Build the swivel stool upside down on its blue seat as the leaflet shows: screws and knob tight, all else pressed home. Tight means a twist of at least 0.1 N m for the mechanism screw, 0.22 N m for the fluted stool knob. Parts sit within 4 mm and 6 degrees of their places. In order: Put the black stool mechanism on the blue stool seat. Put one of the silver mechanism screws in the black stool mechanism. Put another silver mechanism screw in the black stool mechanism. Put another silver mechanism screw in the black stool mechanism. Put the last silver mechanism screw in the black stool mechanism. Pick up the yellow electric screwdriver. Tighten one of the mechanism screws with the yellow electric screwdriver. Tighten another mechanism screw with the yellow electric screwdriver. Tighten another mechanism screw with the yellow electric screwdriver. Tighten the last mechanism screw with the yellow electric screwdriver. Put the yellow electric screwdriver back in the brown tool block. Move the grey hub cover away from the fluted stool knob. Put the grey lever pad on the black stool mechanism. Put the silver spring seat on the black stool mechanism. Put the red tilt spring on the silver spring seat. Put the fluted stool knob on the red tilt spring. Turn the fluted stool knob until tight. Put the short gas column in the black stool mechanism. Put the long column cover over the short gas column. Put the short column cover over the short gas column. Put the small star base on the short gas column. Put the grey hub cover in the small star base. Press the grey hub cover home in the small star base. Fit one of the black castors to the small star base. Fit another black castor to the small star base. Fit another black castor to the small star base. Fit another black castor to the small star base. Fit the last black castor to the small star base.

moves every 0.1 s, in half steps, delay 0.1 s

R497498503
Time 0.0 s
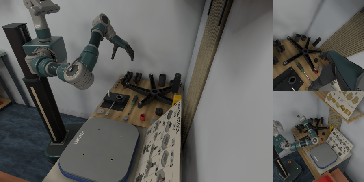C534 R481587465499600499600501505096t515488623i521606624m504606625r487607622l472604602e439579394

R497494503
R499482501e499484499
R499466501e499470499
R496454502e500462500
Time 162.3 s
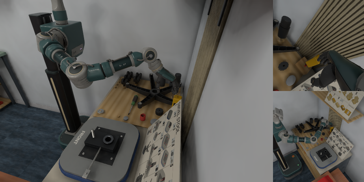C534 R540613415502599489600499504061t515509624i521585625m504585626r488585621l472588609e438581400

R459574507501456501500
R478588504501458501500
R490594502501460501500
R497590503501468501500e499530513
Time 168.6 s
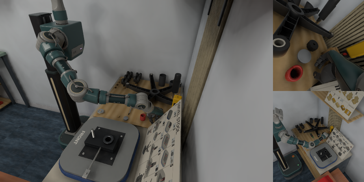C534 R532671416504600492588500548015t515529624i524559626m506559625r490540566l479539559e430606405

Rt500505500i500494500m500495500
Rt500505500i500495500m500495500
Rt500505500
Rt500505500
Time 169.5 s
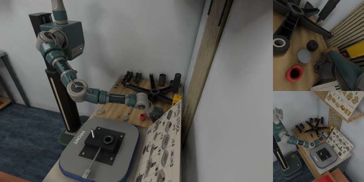C534 R532671416504600492588500548000t515541625i524551626m506551625r490540566l479539559e430606405

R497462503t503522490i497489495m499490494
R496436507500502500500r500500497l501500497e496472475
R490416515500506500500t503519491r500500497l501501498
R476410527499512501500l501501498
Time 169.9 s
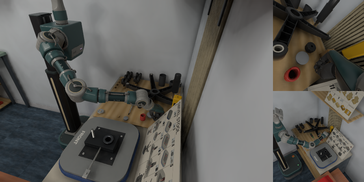C534 R532664417504600492588500547000t515544623i523549625m505548624r490540563l479539556e429603402

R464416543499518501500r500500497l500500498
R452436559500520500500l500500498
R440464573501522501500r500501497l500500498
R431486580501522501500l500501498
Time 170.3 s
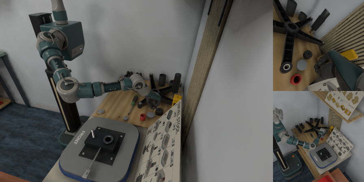C534 R526647425504599490593500537000t515544623i523550625m505548624r490540559l479540554e423598395

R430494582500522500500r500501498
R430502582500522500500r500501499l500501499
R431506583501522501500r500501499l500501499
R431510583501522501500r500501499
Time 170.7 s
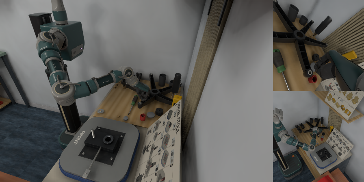C534 R511645442502600490598500521000t515544623i523550625m505548624r490541557l478541552e418602393

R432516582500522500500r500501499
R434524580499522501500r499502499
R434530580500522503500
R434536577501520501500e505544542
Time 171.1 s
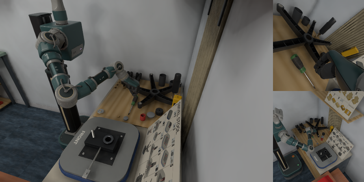C534 R497648459501600491600499505000t515544623i523549625m505548624r490542556l478542551e418610399

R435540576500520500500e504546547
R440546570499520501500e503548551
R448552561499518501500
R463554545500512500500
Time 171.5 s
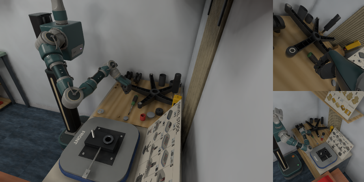C534 R483656474499600491599500489000t515544623i523550625m505548624r489543556l478542551e419620409

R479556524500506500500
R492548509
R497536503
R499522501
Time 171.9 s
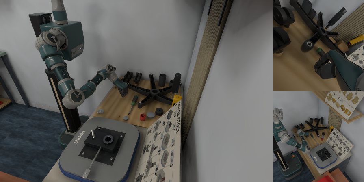C534 R478668480498600491599500483000t515544623i523550625m505548624r489543556l478542551e416627414

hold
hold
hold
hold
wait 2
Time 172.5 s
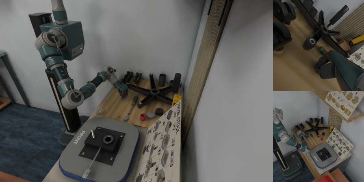C534 R478670480498600491599500483000t515544623i523550625m505548624r489543556l478542551e415627414

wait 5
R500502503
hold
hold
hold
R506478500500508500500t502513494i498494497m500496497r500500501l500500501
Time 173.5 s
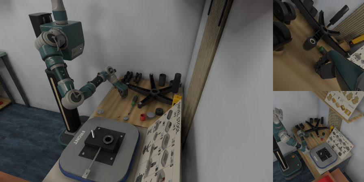C534 R478671480498600491599500483000t515544623i523550625m505548624r489543556l478542551e415627415

R515454495501518499500t501493501i501512502m501513502l501498502e525492509
R528436490501526499500t500470503i502529502m501528503r500498505l500499504e535488515
R539430484501532499500t500462502i501532501m501531502r500497508l501498505e538488521
R547434475501536499500i499525499m500522500e539486522
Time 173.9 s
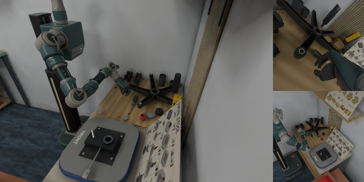C534 R481663479498600493596500472010t516536624i524561627m506561626r490542558l478540553e419626416

R553442464501538499500i499513498m500515499r500499505l500500502
R560456454501538499500m500508499l500500502
R565468448503538497500
R570482439501536496500l501500502
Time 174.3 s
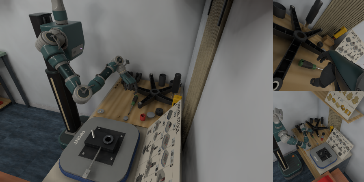C534 R495650470497600495583500444066t515506625i524587625m506587625r490540566l478539558e427623420

R571490435500536497500
R571496432500536497500l501500501e527478506
R571498432503534497500e529476507
R573498431503534497500e530474511
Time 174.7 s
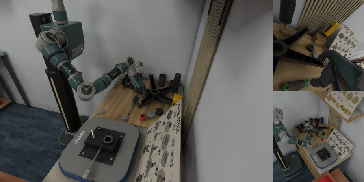C534 R510648455498600497565499424067t515506625i524587625m506588625r490540566l479539559e433619422

R570498431501536496500e534472517
R561502429501536496500
R550510426501532496500
R531530442500524497500
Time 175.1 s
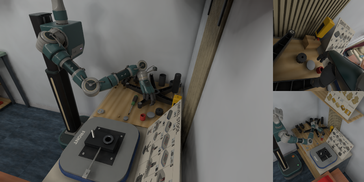C534 R525649440499600499544500410067t515506625i524587625m506588625r490540566l479539559e439614425

R514548464499516499500
R503552484
R500544497
R497526503
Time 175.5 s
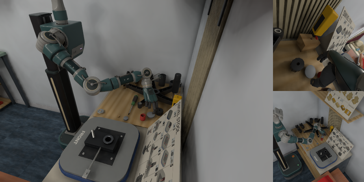C534 R528659432499600499535500406067t515506625i524587625m506588625r490540566l479539559e441614428

hold
hold
hold
hold
R500514500
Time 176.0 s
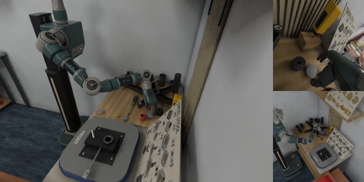C534 R528661433499600499535499406067t515506625i524587625m506588625r490540566l479539559e440615428

R499530499501502499500
R497536500
R499534501
R500526503
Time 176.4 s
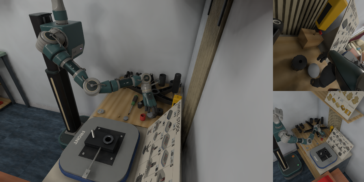C534 R528666432500600500534500406067t515506625i524587625m506588625r490540566l479539559e439616429

R499518501
R497508503
hold
R499500501
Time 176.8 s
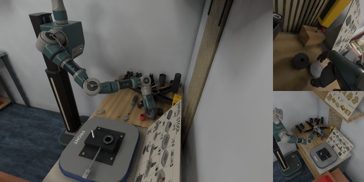C534 R528670432500600500534500406067t515506625i524587625m506588625r490540566l479539559e439617431

hold
Rt500502500i500497500m500497500
Rt500504500i500495500m500495500
Ri500495500m500495500
Rt500504500i500495500m500495500
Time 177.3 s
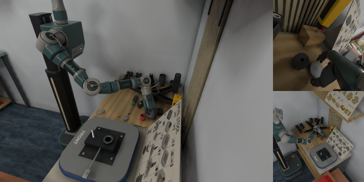C534 R528671432500600500534500406062t515507625i524585625m506585625r490540566l479539559e439617431

Rt500504500i500495500m500495500
Rt500504500i500495500m500495500
Rt500504500i500495500m500495500
Rt500504500i500495500m500495500
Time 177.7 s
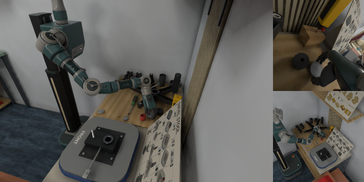C534 R528671432500600500534500406051t515512625i524578625m506578625r490540566l479539559e439617431

Rt500499500i500501500m500498500
Rt500509499i499497499m500497499r500500499
Rt501518498i499493499m500494498r500500497l500500497
Rt501525495i499488498m500490497
R497494503t501523496r500500497l501500497
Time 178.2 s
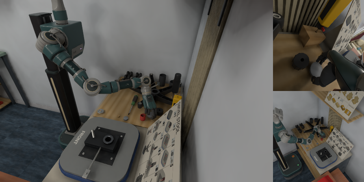C534 R528671432500600500534500406048t515513624i524577625m506576625r490540565l479539559e439617431

R497474503t501524496i499486498m500487497r500500497l501501498
R497450503500498500500l501501498e508484483
R495424509500492500500i498487498r500500497l500500498
R487410515500486500500t502524495l500500498
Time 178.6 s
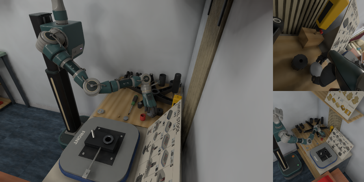C534 R528666432500600500535500406046t515514625i524576625m506576625r490540561l479540555e439616429

R472412529500476500500m500489497r500501497l500500498
R460424539499466501500
R445450553499460501500r500501498l500501498
R434476565500460500500e466514467
